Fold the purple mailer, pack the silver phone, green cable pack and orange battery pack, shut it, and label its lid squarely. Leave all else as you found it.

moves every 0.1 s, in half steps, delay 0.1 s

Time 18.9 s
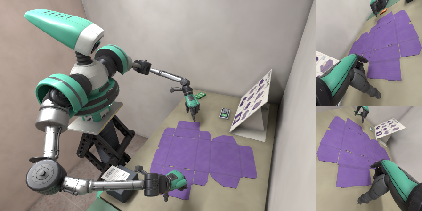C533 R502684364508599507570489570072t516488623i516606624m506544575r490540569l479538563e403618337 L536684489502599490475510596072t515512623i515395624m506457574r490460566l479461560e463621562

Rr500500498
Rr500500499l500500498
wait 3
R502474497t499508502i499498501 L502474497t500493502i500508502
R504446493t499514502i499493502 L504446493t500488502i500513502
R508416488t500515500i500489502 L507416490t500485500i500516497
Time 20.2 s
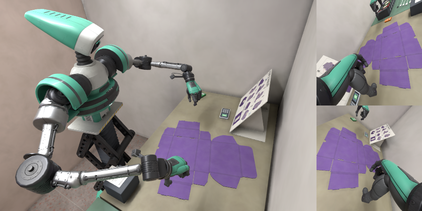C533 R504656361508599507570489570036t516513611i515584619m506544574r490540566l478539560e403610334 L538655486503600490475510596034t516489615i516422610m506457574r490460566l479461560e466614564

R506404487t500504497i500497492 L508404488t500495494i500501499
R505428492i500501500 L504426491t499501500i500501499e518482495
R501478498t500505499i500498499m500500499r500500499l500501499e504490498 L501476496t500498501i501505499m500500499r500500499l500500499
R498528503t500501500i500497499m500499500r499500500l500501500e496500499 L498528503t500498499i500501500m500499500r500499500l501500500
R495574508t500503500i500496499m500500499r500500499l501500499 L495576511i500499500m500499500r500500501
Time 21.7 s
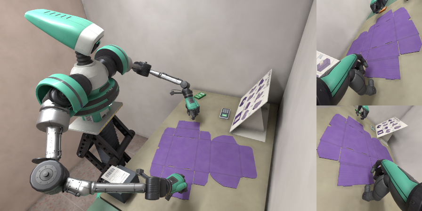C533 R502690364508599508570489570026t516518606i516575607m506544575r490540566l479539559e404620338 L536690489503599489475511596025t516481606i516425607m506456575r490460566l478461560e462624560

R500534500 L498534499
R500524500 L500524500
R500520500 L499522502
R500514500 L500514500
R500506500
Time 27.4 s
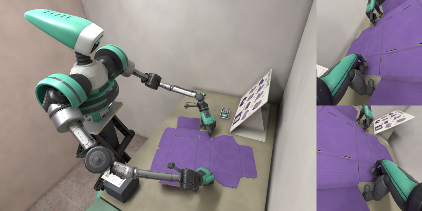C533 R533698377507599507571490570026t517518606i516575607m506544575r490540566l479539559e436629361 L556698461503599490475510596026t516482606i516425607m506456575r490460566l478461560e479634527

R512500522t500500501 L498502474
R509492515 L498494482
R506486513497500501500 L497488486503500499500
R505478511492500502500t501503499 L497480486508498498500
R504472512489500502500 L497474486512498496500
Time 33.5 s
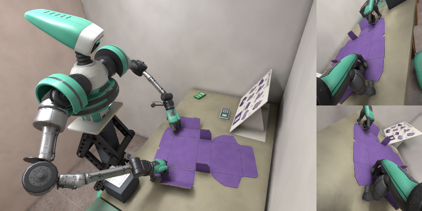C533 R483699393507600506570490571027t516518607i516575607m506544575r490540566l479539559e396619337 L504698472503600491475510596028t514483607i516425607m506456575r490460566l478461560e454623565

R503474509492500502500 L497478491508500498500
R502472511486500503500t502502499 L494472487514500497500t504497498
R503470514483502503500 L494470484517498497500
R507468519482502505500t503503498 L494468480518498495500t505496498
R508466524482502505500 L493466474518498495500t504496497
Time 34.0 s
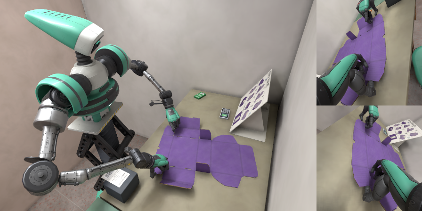C533 R483693395504600496570500571028t515517607i516575607m506544575r490540566l479539559e398618337 L503693471506600502475500597028t515484608i516425607m506456575r490460566l478461560e455623565

R509466530486502503500 L492466468514500497500t505495497
R510466535t503504498 L489466462506500499500
R510470540506502499500t504504498 L490472457494498501500
R512476544518502495500 L488478453482494505500t504496498
R514484545526506493500 L487486451474492507500
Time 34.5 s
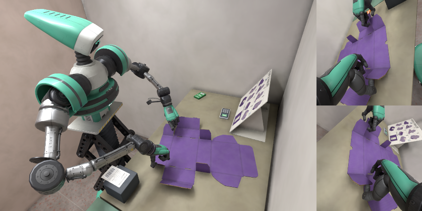C533 R485684401503599490570505571025t516520605i516575607m506544575r490540566l479539559e402620338 L502684465508599507475495597025t517481606i516425607m506456575r490460566l478461560e458627561

R514494548529508493500t503501500 L486496448471492507500
R515506550524512492500t501499501 L489508447475490505500t501501501
R515520550519514493500t500498501 L488520449481486504500t500503502
R514534545512514496500t499496502 L489534455488484504500t499505502
R512544537508512498500t498495502 L490538460492486502500t499504502
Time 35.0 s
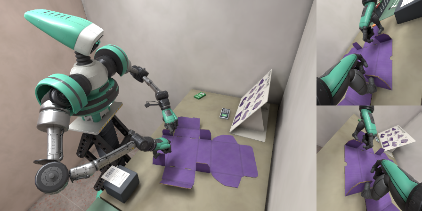C533 R489684414509599509576488564023t519521605i516575607m506544575r490540566l479539559e403625341 L498684452503599488466512593023t519479605i516425607m506456575r490460566l478461560e456633557

R509542530506512499500t498497501 L494540470494490501500t498503501
R506542520506510499500 L494542480494490501500t498502501
R504540512504508498500 L496540488496492499500t498501501
R502534508 L497534493
R501524506 L498524496
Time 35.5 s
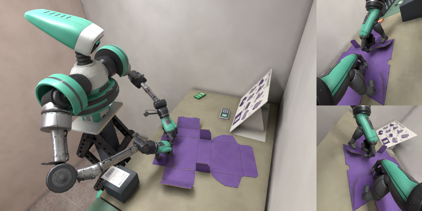C533 R491694420510599512581484557027t517518606i516575607m506544575r490540566l479539559e403633347 L497693445503599484458516589027t516482607i516425607m506456575r490460566l478461560e451641551

Lt499500500
R500490500 L500492500
R500464500t499501500e503484488 L500470500
R503436499 L503442499
R503414499t500501500 L503420499
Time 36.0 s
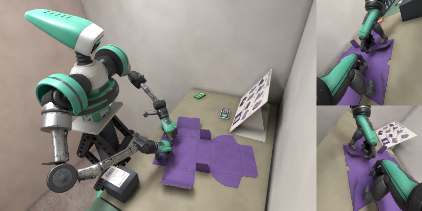C533 R491692420511599512581484557027t516518606i516575607m506544575r490540566l479539559e403634347 L497692445503599484458516589027t515482607i516425607m506456575r490460566l478461560e450641551

R504408501500496500500 L507410504497502501500t501500500
R509418501499490502500 L510410514496506499500
R518442502496482502500 L523420530495512497500t501499500
R527468503495474504500 L536434548492518495500
R533488505493468503500 L547446560488524492500
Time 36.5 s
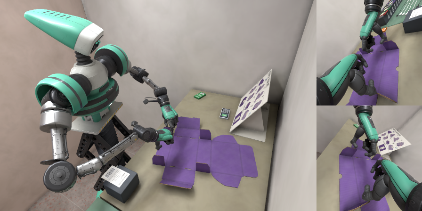C533 R493673420509599511576486564026t516519606i516575607m506544575r490540566l479539559e408627343 L500671449504598481463519591026t516482607i516425607m506456575r490460566l478461560e455634556

R536496504493466503500 L551454567486526493500
R534500506493464503500 L549460564487524494500
R536500504493464503500 L541468554489520495500
R536500504492462502500 L526478534492514495500
R534502503492462502500 L512490515
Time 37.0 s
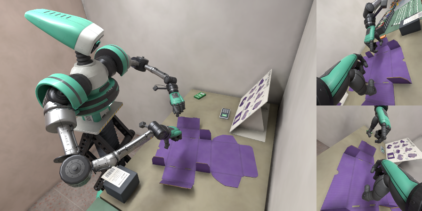C533 R502673421504600507554492584026t516519606i516575607m506544575r490540566l479539559e420625347 L511661463505595470483530594026t516481607i516425607m506456575r490460566l478461560e458617567

R534502503492464502500
R534500506493464503500
R534500506493464503500
R534500506493464503500
R531500504492468502500
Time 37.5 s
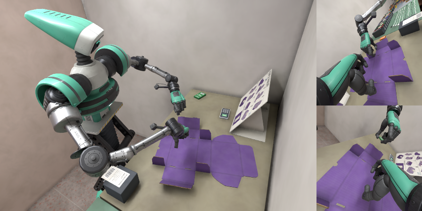C533 R511673422501600502525498597026t516519606i516575607m506544575r490540566l479539559e434624355 L512661464505595469485531594026t516481607i516425607m506456575r490460566l478461560e457616568

R524500504494474501500
R515500503497482501500
hold
hold
hold
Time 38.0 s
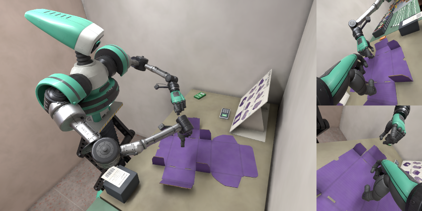C533 R515673423500600499508501600026t516519606i516575607m506544575r490540566l479539559e443622362 L512661464505595469485531594026t516481607i516425607m506456575r490460566l478461560e457616568

hold
Li500500501
Lt500502504i500497506m500500504
Lt502509513i501487515m499495522
Lt501520516i502476516m499471543
Lt498526511i504475509m500446543
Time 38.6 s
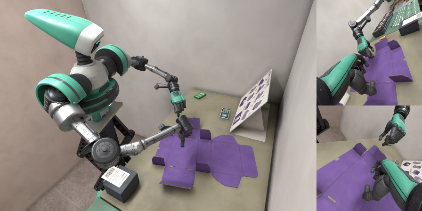C533 R515673423500600499509501600026t516519606i516575607m506544575r490540566l479539559e443622362 L512661464505595469485531594037t518487616i516415619m506455590r490460566l478461560e457616568

Lt498521504i506487503m501449526
Lt500511500i505495500m502464507
Lt499504499i503498499m501484500
Li501498500
Lt499501500
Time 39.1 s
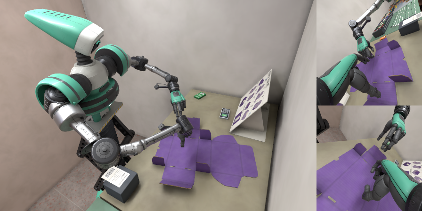C533 R515673423500600499509501600026t516519606i516575607m506544575r490540566l479539559e443622362 L512661464505595469485531594096t516511623i523395624m506395625r490460566l478461560e457616568

hold
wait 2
Ri500501502
Rt501497507i500506509m500500508
Rt501488515i501516516m499508528
Rt500477516i505525514m499535545
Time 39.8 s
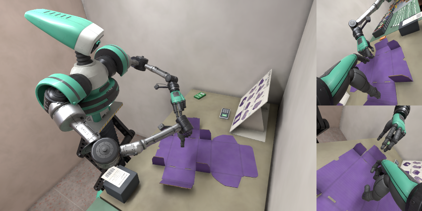C533 R515673423500600499509501600027t517518608i516577611m506543576r490540566l479539559e443622362 L512661464505595469485531594096t515512623i523395625m506394625r490460566l478461560e457616568

Rt498474509i505522507m500557540
Rt499481502i506512501m501546522
Rt499491499i504504499m501528503
Rm501513500
Rt499499500i501501500
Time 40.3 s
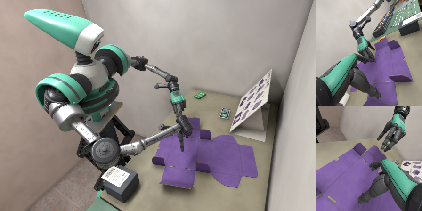C533 R515673423500600499509501600096t516488623i523605625m506598626r490540566l479539559e443622362 L512661464505595469485531594096t515512623i523395625m506394625r490460566l478461560e457616568

Rm500504500
hold
hold
R500508500t500505501i500492501m500496500 L513506520499508502500t500496501i501505501m500505500
R500518500t500507501m500495500 L528512545497514501500t500491501i501510500m500511500
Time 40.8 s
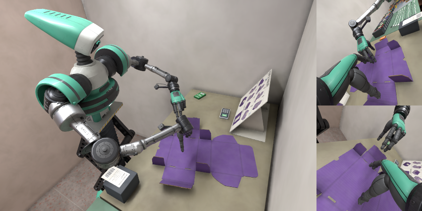C533 R515673423500600499509501600096t515487623i524606624m506606625r490540566l479539559e443622362 L512661464505595469485531594096t515512623i523395625m506394625r490460566l478461560e457616568

R499528502t500507501i500493500m500495500 L545520570497520501500t500486501i500511500m500513500
R499530502t500506501i500498500m500495500 L550526583497524501500t500487500i500507499m500512500
R500532500t500503501m500496500 L552534585494528501500t500488500i500508499m500512500
R500536500498498499500 L549542575494530501500t500488500i500511500m500512500
R499540502 L535556552496528499500t500486500i500512500m500512500
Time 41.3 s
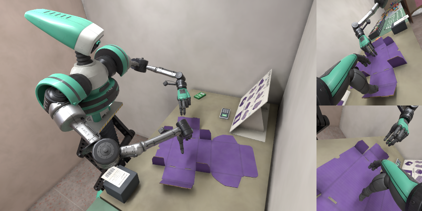C533 R515680423500600499509501600087t515496624i524597625m506598625r490540566l479539559e442624363 L522666480499594466501534594070t515495624i524410625m506411625r490460566l478461560e458620566

R499540502 L523568527497526501500t500488500i500512500m500512500
R500536500t500497499i500499500 L508574503497520501500t500490500i500512500m500512500
R498534499t500504501i500495501m500495500r500500499l500500499 L499568490500514500500t500499500i500502500m500501500r500500499
R497530501t500500499i500499500m500499500r500500499l500500501 L496550488t501486497i499507499m500506498r500500498l500500498
R497524501500500500500t500505500i500498500m500498500l500499500 L497532491t500498500i500504500m500504500r500500499l501500500
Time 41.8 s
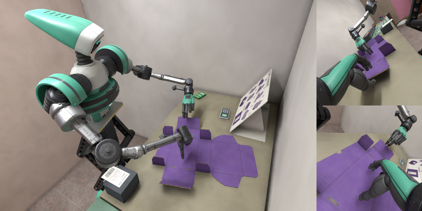C533 R515689423500600498508502600085t515496625i524596626m506596625r490540566l479539559e442627366 L527682486492592463519538590037t515479624i524427625m506428625r490460566l478461560e464630554

R500520500t500512501i500495501m500495500r500501498l500500498 L499514494t499498500m500504500
R500516500t500499500i500501500m500501500r500500501l501500500 Lt499500501i501504500m500503501r500500501l500500501
R500514500t500495499i500504499m500503500r500500501l500500501e503498502 L500500500i500505500m500504500
R500510500i500505499e503498499 Lt500497500i500505500m500504500
R498512499m500504500 Lt500496500i500505500m500505500
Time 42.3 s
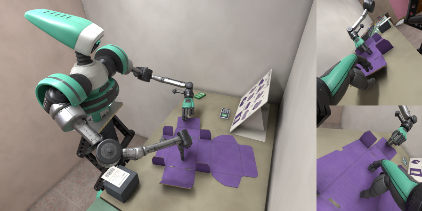C533 R515694423500600498508502600079t515500625i524594626m506593625r490540566l479539559e442628368 L527686485492593463520537591025t515474624i524434625m506433625r490460566l479461560e464631552

R498512499m500505501 Lt500496500i500505500m500504500
R498512499 Lt500496500i500505500m500504500
Rm500506501 Lt500496500i500505500m500504500
Lt500496500i500505500m500504500
Rm500507501 Lt500496500i500505500m500504500
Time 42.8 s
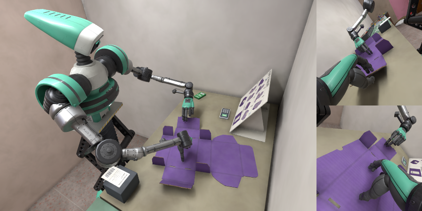C533 R515694423501600500508500600084t515497624i524597625m506594624r490540566l478539560e442629368 L527686485492593464520537591013t515468624i524441625m506440625r490460566l478461560e464632552

Rm500508501 Lt500496500i500505500m500505500
Rm500508502 Lt500496500i500505500m500505500
Rm500509502 Lt500496500m500505500
Rm500510502 L504500501t500496499i499504499m500501499
Lt502481493i497510496m499507496r500500498l501500498
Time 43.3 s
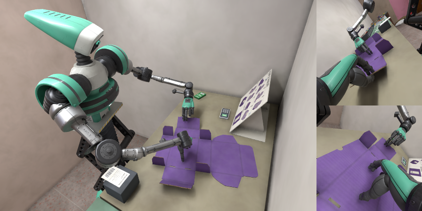C533 R515694423501600500508500600084t515497624i524597625m506594625r490540566l478539560e442629367 L527686485492593463520537591003t515465625i524447626m506446625r490460566l478461560e464632552

Rm500511501 Lt504468484i495516492m499513492r500500497l501500497
Lt505464480i495519490m499516490
Rm500510500 Lt505466481i497520489r500500497l501500497
Li500519490r500500497
Lt505467482l500500498
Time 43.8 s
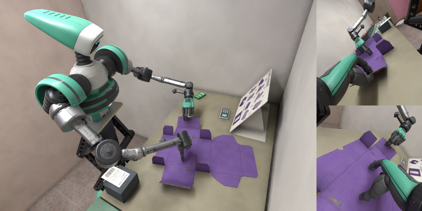C533 R515694423501600500508500600086t515497624i524597625m506597626r490540566l478539560e442629367 L527686485492593463520538590000t515461623i521448625m505447624r490460563l479461557e464632552

R498516503 L502500501i497518491r500500497l500500498
R498520503m500507500 L501492498
R498522503 L500480493r500499497l500499498
L499468487
Rm499505501 L497460479500500500500e503484514
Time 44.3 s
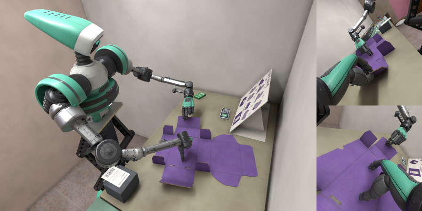C533 R515694423502600501508499600087t515497624i524597625m507600625r490540566l478539560e442629368 L527684484492593463520538590000t515460623i522448625m504448624r491460559l479460554e464631553

Rm499504501 L495454471t504468482r499499499l500499498
L494450462503500499500
Rm499503501 L490448453511500498500
Rm499503502 L487448439528500494500t503470483i496519490r500499499l500499499
Rt500501500m499502502 L486452426546500492500
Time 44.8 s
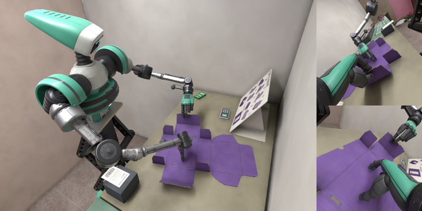C533 R515694423502600501508499600087t515496624i524597625m507599624r490540566l478539560e442629368 L524673476493594467521534592000t515459622i522448625m504447624r490459557l478459551e465628555

L482462414557500490500
R497520498m499502502 L480472407564500487500
L479484405564500487500
Rm499501502 L481496406564498487500
L486502426551498488500
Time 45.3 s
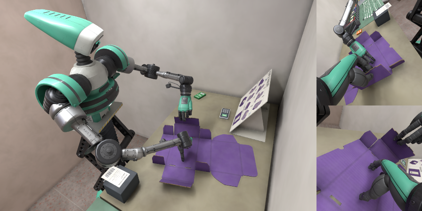C533 R515694423502600501508499600086t515497624i524597625m506599625r490540566l478539560e442629368 L519665458503599514522486596000t515459622i525448625m504447624r490458556l478458551e480624542

Rm499500502 L495500461t502470485m500517490r500499499
L502500489t500484494i496510496m501509496r500499500
Rm499499502 Lt499500500i499500500m499500500r500501500
Rt500499500 L504500501499500502500t500501500i500499500m498499500r500501500
Rm499499502 Lt500501499i501499499m499499499
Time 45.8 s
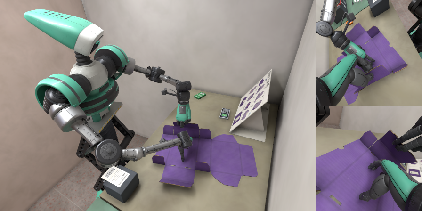C533 R515694423502600501508499600086t515497624i524597625m506598625r490540566l478539560e442629368 L517665449509593536520463591000t516460623i524447626m506446625r490458556l478458551e487623528

Lt500501499i501498499m499498499
Lt500501499i500497500m499497500
Lt500509500i500489500m500491500r500501502l500501503
R497520498492500504500m499498502 Lt499517501i500484500m501486501r500501506
Lt499519501i499486500m502488501r500501505l501502506
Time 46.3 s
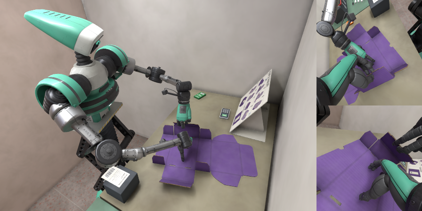C533 R515694423502600501508498600086t515496624i524597625m506598625r490540566l478539560e442629368 L517665449508593536520463591008t516465623i525443625m504442624r490459556l478458551e487623527

L502502501t500515501m502492501l500501503
Rm500498502 Lr500499504
Lt500498501l500500502
L502492497t500494500
L500474488t500493500r500500502
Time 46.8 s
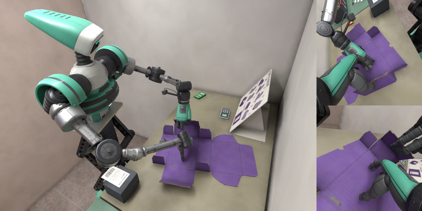C533 R515694423501600502508498600086t515496624i524597625m506598625r490540566l478539560e442629368 L517665449508593536520463591042t515486624i524429625m506429626r490459564l478460556e487624528

Rt500501500 L499456480t500495500l500500502
Rm500498502 L498446477r500501501
L488458490497500498500t500496500i500502500m500502500l501501502
Rm500497502 L469486511489502491500t501492499i499504500m500505499l501501500
L445514536481504485500t500498500i500501500m500502500l501500500
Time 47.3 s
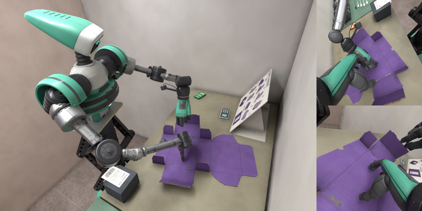C533 R515694423501600502508498600085t515497624i524597625m506598625r490540566l478539560e442629368 L516655446509593535520464591034t515478624i524429625m506429626r490459566l478461559e489621525

L424528553474506478500t500493499i499503500m500504499
L412532562469506475500t500502500i500499500m500498500
L403534563467506474500
L411538559467506474500
Rm500497501 L427544550467508474500
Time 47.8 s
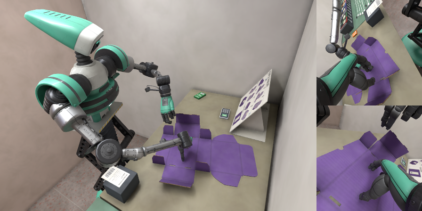C533 R515694424501600502508498600085t515497624i524597625m506597625r490540566l478539560e442629368 L498661457528595513518482597028t515474624i523431625m506431625r490460566l479461559e472622554

L451548537470508476500
L478548522474508481500
L496538509483506486500
L502522501492502495500
hold
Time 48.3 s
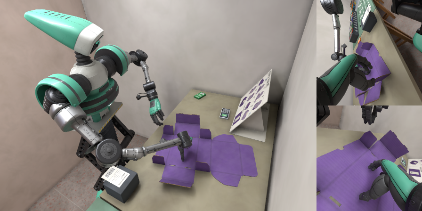C533 R515694424501600501508499600085t515497624i524597625m506597625r490540566l478539560e442629368 L487671464545588489522501598030t515475624i523430625m506430625r490460566l479461559e456607572

hold
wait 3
Rm500496502 L506500499
Rt500499500
hold
hold
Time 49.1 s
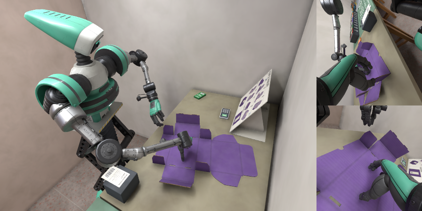C533 R515694424501600501508499600085t515497624i524597625m506597625r490540566l478539560e442629368 L488672464546588488522502598030t515475624i523430625m506430625r490460566l479461559e456607572

L507512500
Rm501496503 L516524501t500494499i500503499m500503499r500500499
Rt500501500 L522536503500502500500t500499500i500502500m500502500r499500500
L527538503t500496500m500502500
L525536502t501488497i499505499m500506498r500500498l500500498
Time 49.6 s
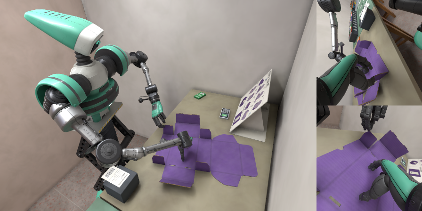C533 R516694424502600502508498600085t515497624i524597625m507597626r490540566l478539560e442629368 L490677464546588488523502597025t515473624i523432625m506432625r490460566l479461559e456609571

L522530503t500501500i500499500m500500501r500500501l500501500
L513518502t500494498i500504499m500504499r500500499l500500499
Lt499507502i501499501m500498501r500500501l500500501
Rm500497501 Lt500498500i500501500m500502499
Lt499504502i500499501m500500501r500500501
Lt500498501i500504500m500503501
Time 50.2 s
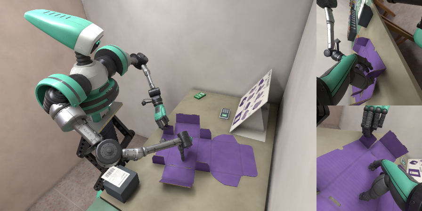C533 R516694424502600502508498600085t515497624i524597625m507597626r490540566l478539560e442629368 L494682465546588488523502597019t515469623i523435625m506435624r490460566l478461559e457612570

Lt500498501m500503501
Rt500499500m500496502 Lt500496500i500505500m500505500
Lt500495500i500504500m500505500
Lt500496500i500504500m500505500
Lt500496500i500505500m500505500
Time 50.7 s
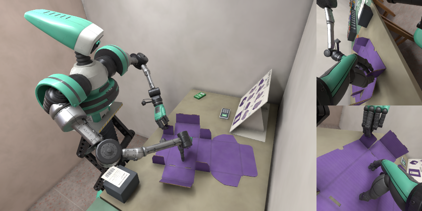C533 R515694424501600501508498600086t515497624i524597625m506597625r490540566l478539560e442629368 L494682465546588488523502597009t515465624i524440625m506441625r490460566l478461559e457612570

Lt500496500i500504500m500505500
Lt500496500i500505500m500505500
Lt500496500i500505500m500505500
Lt500499499m500501499
Rm500496502 Lt501489496i499503498m500504497r500500499l501500499
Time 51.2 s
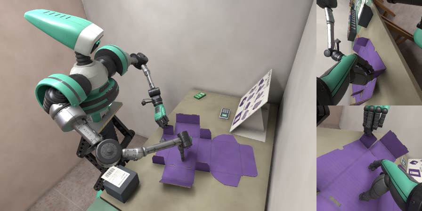C533 R515694424501600501508498600086t515496624i524597625m506597625r490540566l478539560e442629368 L494682465546588488523502597000t515462625i524447626m506447626r490460566l478461559e457612570

Lt502479491i498507496m499508495r500500497l501500497
Lt503473488i497510495m499512494
L503500499t503475489r500500497
L506494499t503476490r500500497l501500498
L508490498i498511495l501499498
